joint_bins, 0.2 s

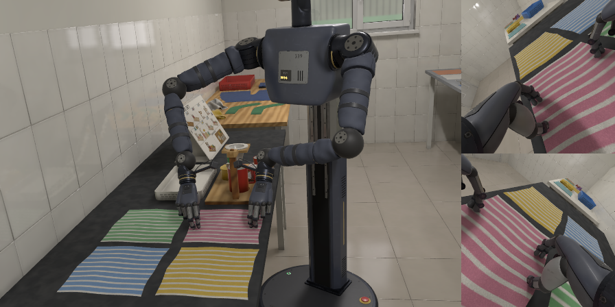R joints 68 40 -123 83 15 -9 75, 513 -175 16, -3 9 -100, 80 60 3, 46, tips 15 16 125, 24 75 125, 6 78 126, -10 40 66, -21 39 59. L joints 41 13 -99 93 3 -90 121, 405 1 16, 6 -8 -100, -91 -42 -2, 42, tips 15 -18 124, 24 -76 126, 6 -75 125, -10 -40 66, -22 -39 60. Torso joints 844. Base. Camera 1483 842 706, -72 -62 -31, -63 77 -8

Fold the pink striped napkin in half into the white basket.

128 128 128 127 128 128 128 131 128 128 128 128 128 128 128 127 128 128 128 128 128 128 128 128 128 128 128 128 128 128 110 128 128 128 128 128 128 128 128 128 128 128 128 128 128 128 128 128 128 128
